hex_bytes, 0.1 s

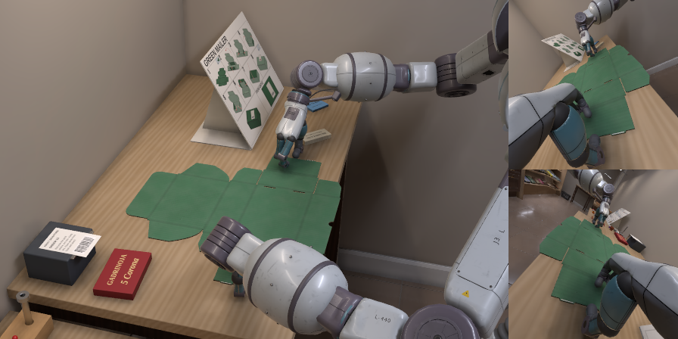R 109 1026 1620, -4 100 -8, -48 -9 -87, 25, tips 25 26 134, 25 89 136, 9 54 93. L -25 1025 1131, 0 100 9, 2 9 -100, 24, tips 24 -26 134, 25 -89 135, 8 -54 93. Base. Camera 1028, 0 54 84, 100 -1 0

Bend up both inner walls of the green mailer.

80C82C7D1800800800E8080080080080080080080080080080B7CF7CF800800800CFC800800800800800800800800800800800800
